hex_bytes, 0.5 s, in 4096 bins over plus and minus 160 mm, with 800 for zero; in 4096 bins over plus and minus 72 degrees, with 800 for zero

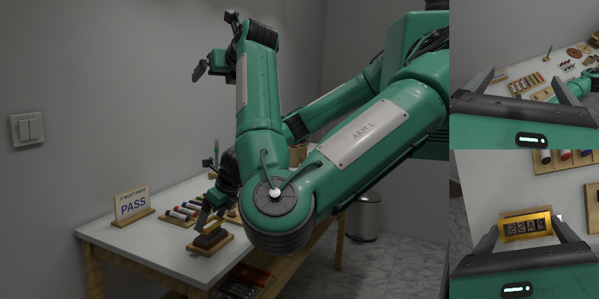R -38 449 947, -36 91 22, 53 0 85, 99. L -17 41 913, -38 39 84, 92 6 39, 110. Camera 1377, 0 24 97, 100 -1 0

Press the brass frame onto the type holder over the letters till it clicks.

804819809800800800309801801801800800800000
